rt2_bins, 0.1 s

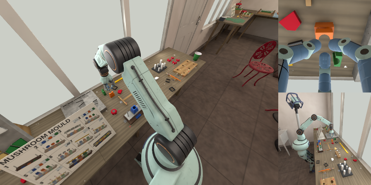R 581 -52 128, 0 0 -100, 50 87 0, 14, tips 0 -15 147, 13 8 147, -13 8 147. Base. Camera 24 155 725, 44 -45 -78, -72 -70 0

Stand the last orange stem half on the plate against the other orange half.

0 129 128 125 128 128 128 228 128 128 128 129 128 128 127 128 128 128 128 128
